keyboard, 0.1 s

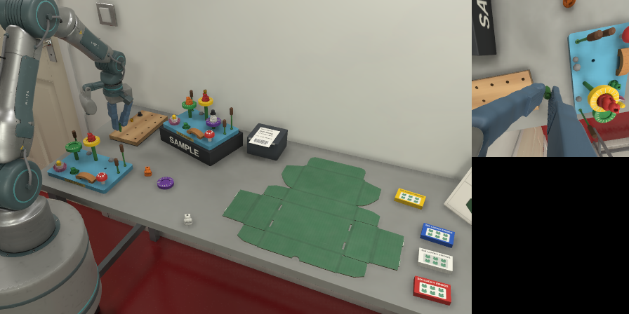R -432 786 1322, -8 100 1, -78 -5 -62, 11. Base. Camera 901, 0 57 82, 100 1 0

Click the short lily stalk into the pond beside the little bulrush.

> a6 r3 s22 q4 x11
